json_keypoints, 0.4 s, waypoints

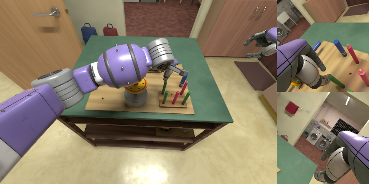R 597 -411 275, 55 15 -82, 79 21 57, 17, tips 15 24 124, 15 69 125, 6 44 74, -10 40 66. L 544 -109 149, 4 -2 -100, -88 47 -5, 5, tips 15 -33 124, 15 -61 126, 7 -44 74, -10 -40 66. Base. Head 3 53. Camera 159 4 549, 60 3 -80, 5 -100 0
{"right": {"points": [530.4, -429.2, 372.9, 581.8, -415.3, 263.8, 611.5, -407.5, 285.2], "thumb": [14.7, 24.1, 124.4], "index": [15.0, 69.2, 125.3], "middle": [6.1, 43.9, 74.4], "ring": [-9.7, 40.1, 66.3]}, "left": {"points": [539.4, -106.7, 268.6, 533.3, -103.5, 148.2, 555.1, -114.9, 149.3], "thumb": [14.8, -32.7, 124.2], "index": [15.4, -61.1, 125.7], "middle": [6.6, -43.6, 73.9], "ring": [-9.8, -40.4, 66.2]}, "base": [0.0, 0.0, 0.000], "head": [0.051, 0.931]}

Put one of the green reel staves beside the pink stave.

{"right": {"points": [530.4, -429.1, 372.7, 581.7, -415.3, 263.5, 611.7, -407.4, 285.1], "thumb": [14.5, 23.8, 124.5], "index": [14.8, 69.5, 125.3], "middle": [6.0, 43.9, 73.7], "ring": [-9.7, 40.1, 66.5]}, "left": {"points": [539.5, -106.5, 254.3, 534.3, -103.7, 133.9, 554.3, -114.3, 135.0], "thumb": [14.8, -34.7, 124.2], "index": [15.4, -57.1, 125.7], "middle": [6.6, -43.7, 74.1], "ring": [-9.8, -40.4, 65.9]}, "base": [0.0, 0.1, 0.000]}
